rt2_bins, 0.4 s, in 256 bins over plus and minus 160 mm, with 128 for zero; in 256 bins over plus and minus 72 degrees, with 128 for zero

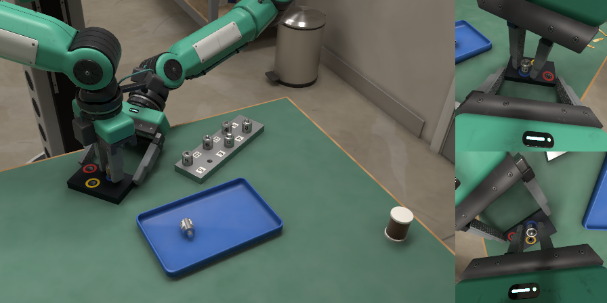R 646 -145 33, 0 0 -100, 99 13 0, 27. L 627 -137 17, 48 -76 -43, -85 -53 0, 100. Camera 1287 -364 594, -64 46 -62, 57 82 2

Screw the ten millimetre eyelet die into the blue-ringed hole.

0 128 128 128 128 128 129 255 128 128 128 128 128 128 47
